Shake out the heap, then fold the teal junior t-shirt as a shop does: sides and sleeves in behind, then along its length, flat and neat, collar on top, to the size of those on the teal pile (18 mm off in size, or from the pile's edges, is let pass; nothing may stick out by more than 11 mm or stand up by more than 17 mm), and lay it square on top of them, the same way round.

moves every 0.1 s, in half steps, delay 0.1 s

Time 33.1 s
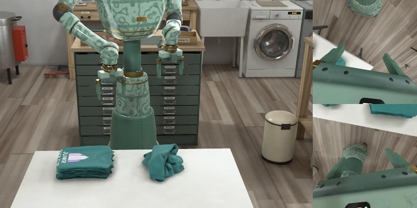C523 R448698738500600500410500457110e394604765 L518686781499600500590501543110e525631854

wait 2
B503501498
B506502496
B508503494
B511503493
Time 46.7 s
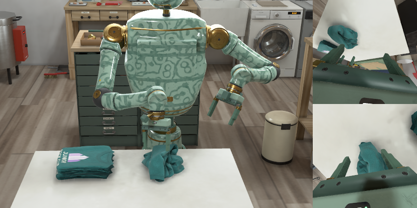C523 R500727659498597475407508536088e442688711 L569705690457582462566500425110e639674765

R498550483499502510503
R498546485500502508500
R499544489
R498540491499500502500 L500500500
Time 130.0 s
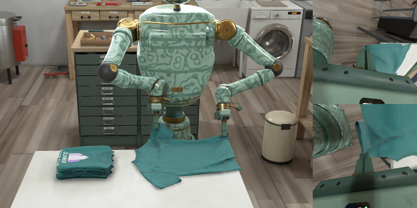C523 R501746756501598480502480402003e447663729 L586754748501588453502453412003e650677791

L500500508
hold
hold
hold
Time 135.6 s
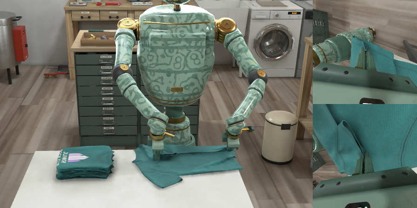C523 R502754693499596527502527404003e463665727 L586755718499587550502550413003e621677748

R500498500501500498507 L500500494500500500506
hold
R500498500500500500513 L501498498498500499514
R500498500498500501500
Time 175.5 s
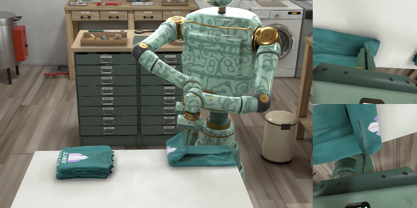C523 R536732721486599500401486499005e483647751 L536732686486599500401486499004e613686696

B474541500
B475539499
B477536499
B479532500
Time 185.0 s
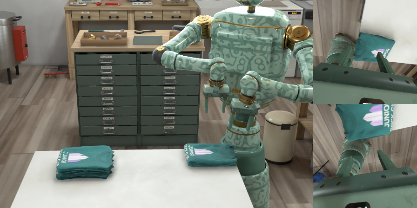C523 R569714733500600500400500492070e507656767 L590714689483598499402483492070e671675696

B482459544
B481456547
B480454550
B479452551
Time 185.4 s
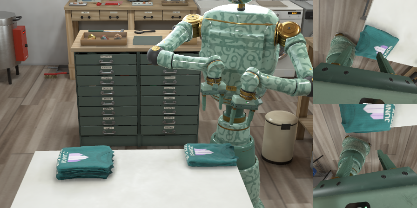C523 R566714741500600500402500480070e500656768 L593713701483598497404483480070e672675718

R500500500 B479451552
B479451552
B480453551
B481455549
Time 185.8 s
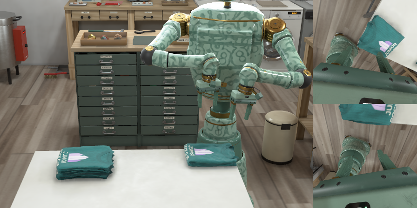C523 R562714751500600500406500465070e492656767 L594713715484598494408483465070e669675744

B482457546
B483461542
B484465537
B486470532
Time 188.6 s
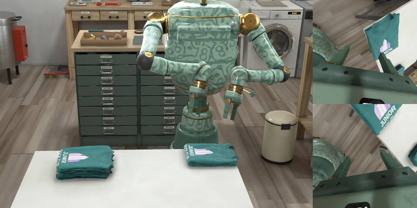C523 R547728756481590460453456423088e490662764 L588728743476588459451453427088e663690804

R495518488487482511500 L495520503490484508500
R495520488487484511500 L496520501490484508500
R495520488485484511503 L496518501488486507503
R497518489483486508500 L494518498486488507500
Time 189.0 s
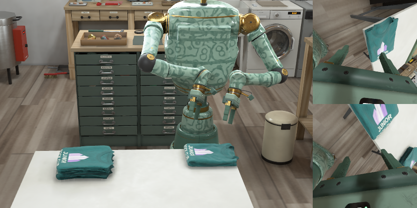C523 R546732754479584451465446423088e491664765 L587732743476584451462446425088e662693809

R497518489481488503500 L494518498484490506500
R497518489481488501500 L495520497482492506500
R497518487481486501500 L495520497480492505500
R497518487481486503500 L495518497481492503500
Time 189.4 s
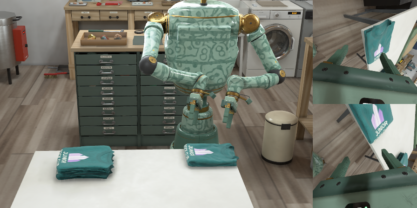C523 R545736751481576438475435428091e492668766 L586736743476577440471436429091e661696815

R497518487479488503503 L496518499483492504503
R497518487479488501500 L495518497482492506500
R499518487481488501500 L495518497480492505500
R499516487483488502500 L495518497481494503500
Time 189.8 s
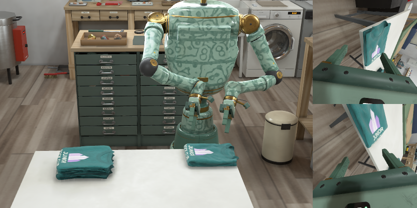C523 R544740748487566426483425436094e492670768 L585740742478567429477426437094e659699820

R499516489481488503500e499522512 L497518497483494504500
R497518489481488503500e493530521 L497518497482492506500
R497518487481490501503e490530522 L494518498482492506503
R497518487481490501500e490528522 L494516498482492506500
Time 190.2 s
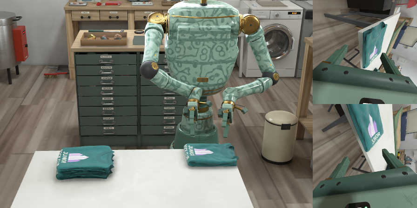C523 R544744746492555417490416446094e492675770 L584744741480556420483417446094e655702825

R499518489483488502500e491528520 L497516497481492503500
R499518489483488502500e493526521 L497518495481492503500
R499516487481488501500e494524521 L495518495483492504500
R499516487481488501500e496524522 L495516497482492506500
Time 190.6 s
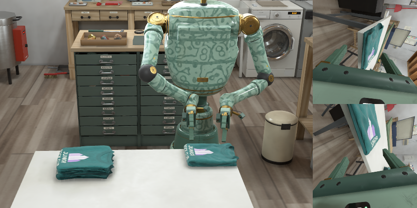C523 R544748743498543410495410457097e491681775 L583748740483544412489410457097e650705830

R499518489483490504503e496524522 L495516497482494506500
R499518489483490502500e498524522 L497518497483494504503
R499516487483488502500e498522522 L495518497483492504500
R499516489483488502500e500522523 L495518497483492504500
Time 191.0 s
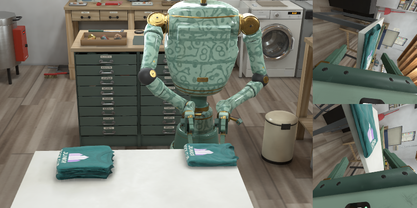C523 R544752740505531405499405469100e490686780 L582752739487532406494405469100e643707832

R498516491485490502500e503522521 L495516497484492504500
R500510494491494502500e503514513 L499510498489496503500
hold
L500498500500500500500
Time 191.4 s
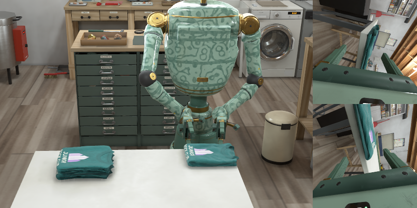C523 R543755738511521403502402479100e490690784 L581756738491521403498402479100e637709831

hold
hold
R501500480 L501500480
R505500458e505498497 L502500459
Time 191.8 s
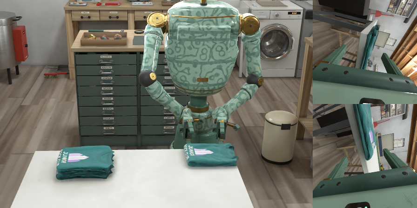C523 R543755738511521403503402479100e490690784 L581755738491521403498402479100e637709831

R505502450 L503500449
R504502453 L502502453
R504500460 L502502459
R503502464 L501500463
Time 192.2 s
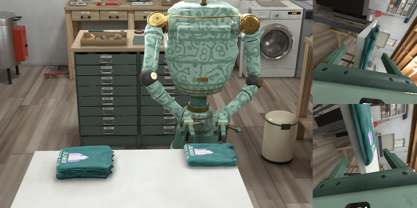C523 R544756729511521403503402479100e492689782 L582756729491521403498402479100e634708825

R502504468 L500500469
R503504472501500498500 L501500473
R502504478 L502500478
R500504484e505506505 L501502482501500498497
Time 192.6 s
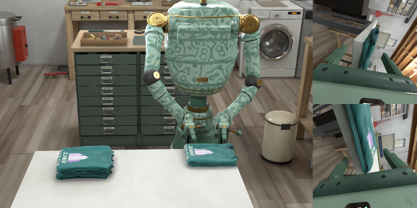C523 R545757721511521403502402479100e495688781 L582756722491521403498402480100e632707819

R501504488e504508507 L501504488
R500506492500500500496e507506504 L500504492
R502508494 L502508494
R501510496500500500496 L500510494500500500495
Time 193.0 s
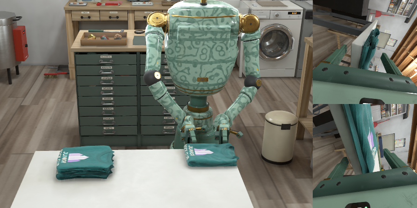C523 R545758718512521403502402480096e498689782 L582757719491521403497402479097e630707816

R499510498 L501510498
R498512499500500500496 L500510500500500500496
R500512500 L500512500
R502514501500500500496 L500512500502500501496
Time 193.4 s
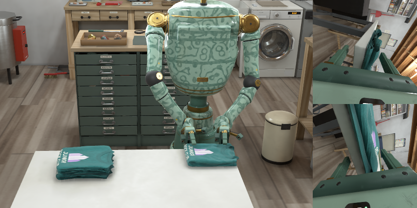C523 R545761717511520403502402480088e499690783 L582759718491521403497402479088e629707815

R502514501 L500514500
R500514500500500500496 L500516500500500500496
R500516500 L500516500
R500518500 L500516500
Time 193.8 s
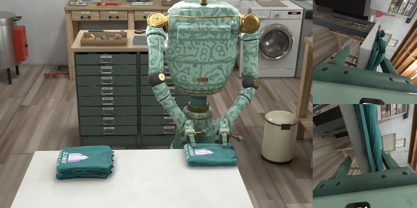C523 R545764717512520403502402480080e502692785 L582762718491521403498402479080e627706814

L500510500
hold
R498500501
hold
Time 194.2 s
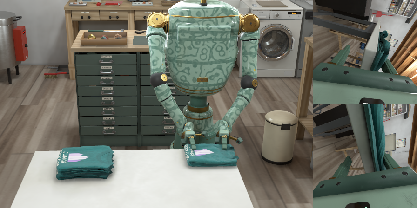C523 R545766717512520403502402480080e505693787 L582764718491521403498402479080e625706812

hold
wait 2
L502502501
hold
hold
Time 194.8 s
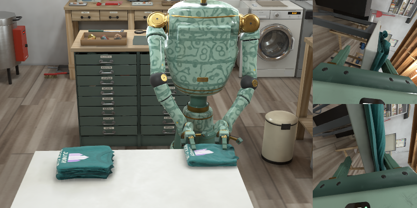C523 R545766717512521403502402480080e504693787 L582765718491521403498402479080e625706812

hold
R500502500 L500502500
R502504501 L499504502
R501504502
hold
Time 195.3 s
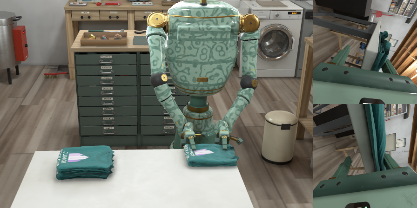C523 R545767717512520403502402480080e505694787 L582765718491521403498402479080e625706812

R499500504 L501500504
R500500508 L500500508
R499500510 L499500510
R499500512 L499500512
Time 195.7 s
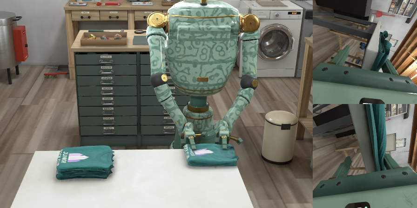C523 R545767719512520403502402480080e504694788 L582765719491521403498402479080e625706813

R499500512 L500500515
R500500515 L500500515
R501500519 L500500516
R499500520 L499500518
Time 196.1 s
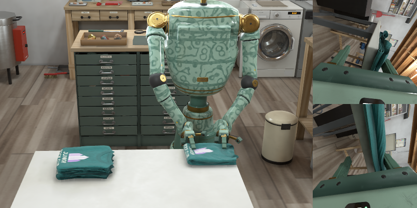C523 R545767721512520403502402480080e503694788 L582765722491521403498402479080e627707816

R499500520 L498500522
R499500520 L498500522
R500500515 L500500515
hold
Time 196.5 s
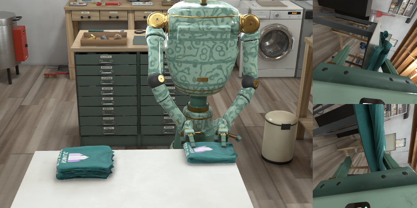C523 R545767725512520403502402480080e501695789 L582765726491521403498402479080e628708818

hold
hold
hold
hold
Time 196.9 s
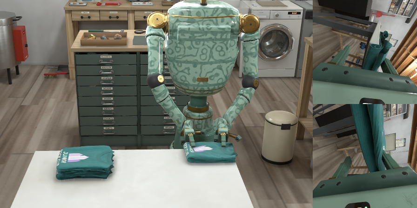C523 R545767726512520403502402480080e501695789 L582765726491521403498402479080e628708819

hold
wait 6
R499488502500500500510 L499486502500500500510
R499476502500500500520 L499474502500500500520
R500474500 L499474502
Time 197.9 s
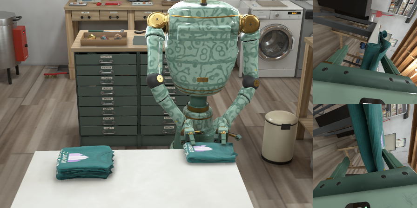C523 R545765726512521403502402480100e500695788 L582763726491521403497402479100e629708819

R501480498 L498482499
R499490489 L501490488
R500496477 L502496478
R501498471 L499498471
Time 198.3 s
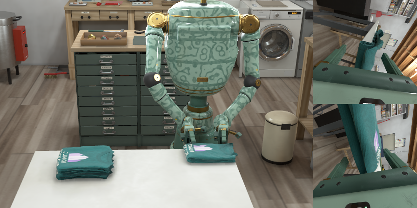C523 R545762724512520403502402480100e496693786 L582760725491521403497402479100e631708821

R501500471500500500496 L499502471500500500496
R501506482 L501506482
R500512492500500500494 L500512492500500500497
R502518501 L501520498
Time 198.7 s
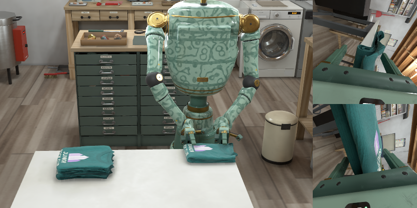C523 R545763719512520403502402480093e500693786 L582762720491521403498402479093e628707815

R500522500500500500497 L501524498500500500497
R501522498 L500522500
R501516498 L500516500
R501508498 L501508496
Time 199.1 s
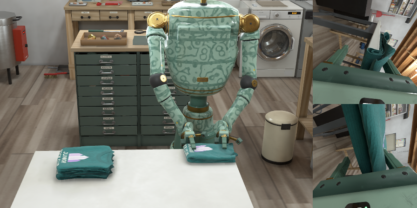C523 R545767719512520403502402480090e504695788 L582766720491521403498402479090e625706813

R499504498
R500502494 L502502494
R500500492 L502502492
R500500492 L501502490
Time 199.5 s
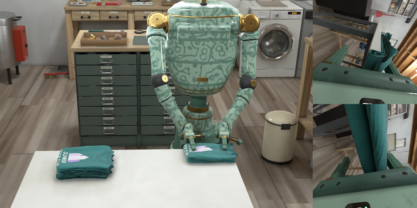C523 R545768718512520403502402480090e506695789 L582766718491520403498402480091e623706812

R501500490 L501500490
R501500490 L501500490
R501500488 L501500488
R499498487 L499500487
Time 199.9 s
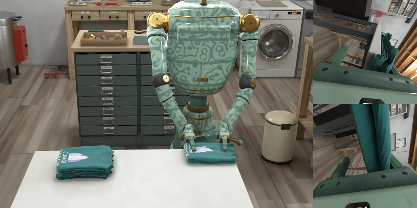C523 R545768716512520403502402480090e508695789 L582766716491520403498402480091e622705810

R499500487 L499502487
R500500492 L500500492
L501500496
hold
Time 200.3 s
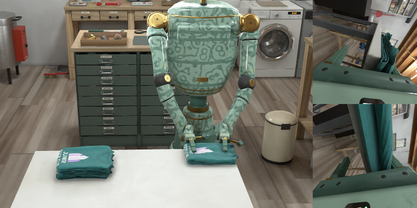C523 R545768714512520403502402480090e509695789 L582766714490521403498402480091e621705808

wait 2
R499500502 L499502502
R499500504 L501502504
R500500506 L500500508
R500500506 L500500508
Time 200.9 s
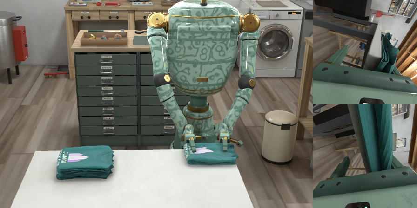C523 R545768714512520403502402480090e509695789 L582767715491521403498402480091e621705808

R500500506 L500500508
R498500506 L500500508
R499500504
hold
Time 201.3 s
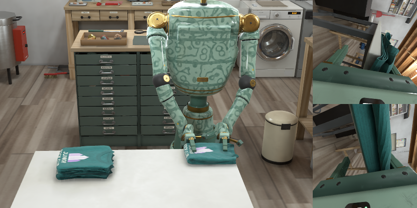C523 R545768715512520403502402480090e507695789 L582766716491521403498402479091e622705810

hold
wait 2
R501500496 L499500496
R500500492 L500500492
R500500492 L501500490
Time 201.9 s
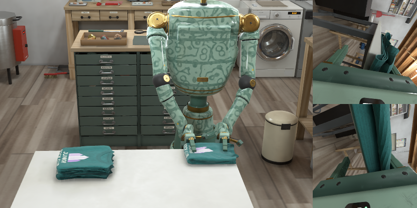C523 R545768715512520403502402480090e508695789 L582766716491521403498402479091e622705810

R500498492 L501500490
L500500492
R501498496500500500503 L499500496502498501503
R501488498 L501488498
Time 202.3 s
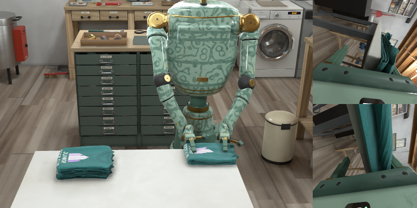C523 R545768714512520403502402480091e509695789 L582766714491521403498402480091e621705808

R500474500502500501503 L500474500500500500505
R498464499 L500464500
R499464502 L498464501
R500476508 L497476510
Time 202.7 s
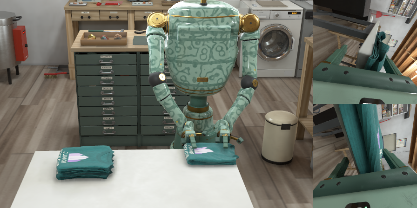C523 R545763713511521403502402479096e503692785 L582761714491521403498402479096e625705811

R502490517498500499497 L497488518500500500497
R501498529 L496496530
R502500540500500500496 L497496536500500500496
R502500542 L495498542
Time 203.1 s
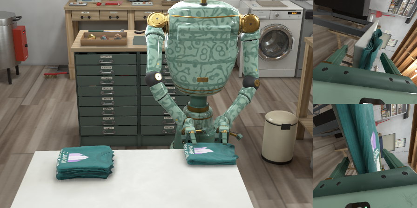C523 R545760718511521403502402479091e498691784 L581759719491522403498402479092e628707815

R504500542 L493498542
R504498534 L495498534
R502498525500500500490 L498496524498500499490
R500494515 L498494514
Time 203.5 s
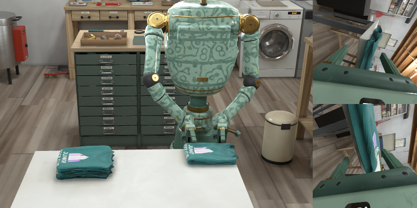C523 R546760726511521403502402479082e495693787 L581758726491521403498402479082e631708822

R500492506500500500493 L498490506500500500492
R499488502 L499486502
R499484502498500499492 L499484502500500500492
R499486502 L499486502
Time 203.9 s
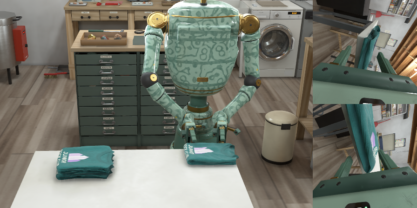C523 R546758727511521403502402479067e493693787 L580756728491521403498402479066e632709824

R499490502500500500500 L499490502
R500494500 L500494500
R499498496500500500496 L501498498500500500496
R500500492 L502498494
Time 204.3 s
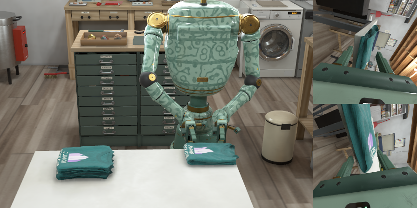C523 R546756727511521403502402479062e491692787 L580755728491521403498402479061e633709825

R501498490 L500498492
R501498488 L501500490
R499498487 L501500490
R500500492
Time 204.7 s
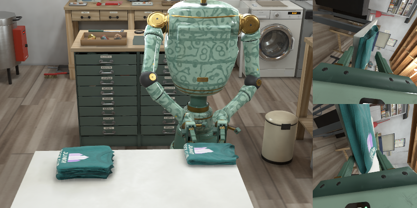C523 R546756725511521403502402479062e492692786 L581755726491521403498402479062e632708823

R501500496500500500497
hold
hold
hold
hold
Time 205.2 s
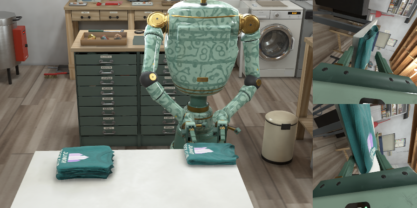C523 R546757725511521403502402479060e492692786 L580754726491521403498402479062e632708823

R500496500 L499500502499500502496
R499496502498500499494 L499500502499500502492
R501494504 L499498504
R501492504498500499494 L501496504500500500495
R499492502500500500500 L501494502
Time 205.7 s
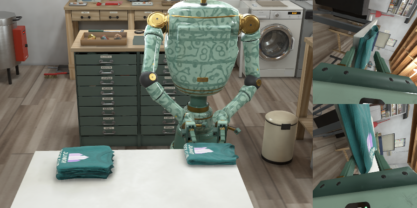C523 R546756725511521403502402479049e491692786 L580754726491521403499402479049e632708824

R498494501500500500495e498494491 L500492500501500498495
R499494502 L500492500
R501496502500500500490 L499494502500500500490
R499502502 L501502504
